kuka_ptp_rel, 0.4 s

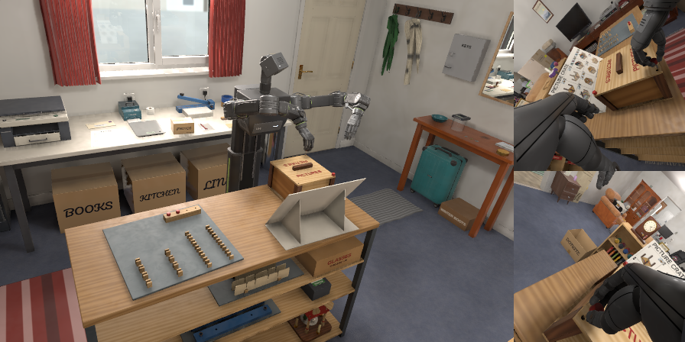R joints 114 -4 -102 119 67 -80 114, 348 133 207, 3 1 -100, 97 25 3, 9, tips 12 28 104, 18 47 105, 3 52 106, -10 44 102, -23 46 92. L joints 107 84 -89 107 118 -76 -34, 434 339 298, 0 0 -100, -52 85 0, 81, tips 13 10 103, 18 -89 104, 3 -90 105, -11 -90 102, -24 -88 86. Torso joints 774. Base. Camera 1796 -1124 1079, -73 48 -48, 50 86 9

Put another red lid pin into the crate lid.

R: PTP_REL {A1 -0.41, A2 -0.31, A3 -0.47, A4 -0.16, A5 -0.56, A6 0.11, A7 0.30}
R: GRIP(0.0)
R: SET_thumb({thumb_x -0.5, thumb_y 1.2, thumb_z -0.3})
